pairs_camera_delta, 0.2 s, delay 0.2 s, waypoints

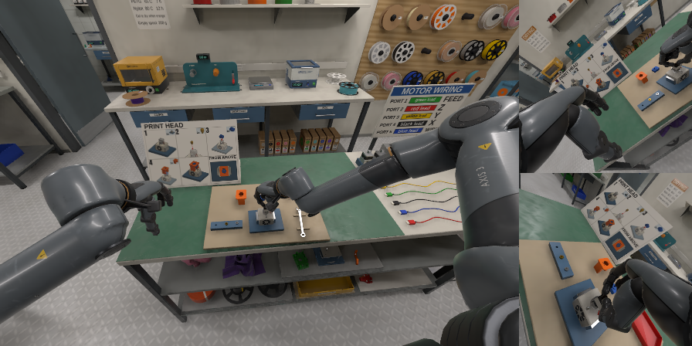R 24 122 718, 1 75 66, -61 -53 60, 0, tips 16 35 107, 25 55 109, 6 44 67, -13 42 60. L -249 106 494, 0 75 66, 7 66 -75, 69, tips 17 -4 124, 27 -89 125, 6 -90 125, -13 -40 66. Camera 668, 0 -75 -66

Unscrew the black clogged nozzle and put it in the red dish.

R: position x=-6 y=+0 z=+0 rotation rx=+0.0 ry=-38.2 rz=-33.1 grip=+1 thumb thumb_x=+3 thumb_y=+8 thumb_z=-3 index index_x=-1 index_y=-8 index_z=-5 middle middle_x=+0 middle_y=+1 middle_z=-3 ring ring_x=+0 ring_y=+1 ring_z=-2 | L: position x=-2 y=+0 z=+0 rotation rx=+0.0 ry=+0.1 rz=-0.3 grip=-1 thumb thumb_x=+0 thumb_y=+1 thumb_z=+0 index index_x=+0 index_y=+0 index_z=+0 middle middle_x=+0 middle_y=-1 middle_z=+0 ring ring_x=+0 ring_y=+0 ring_z=+0
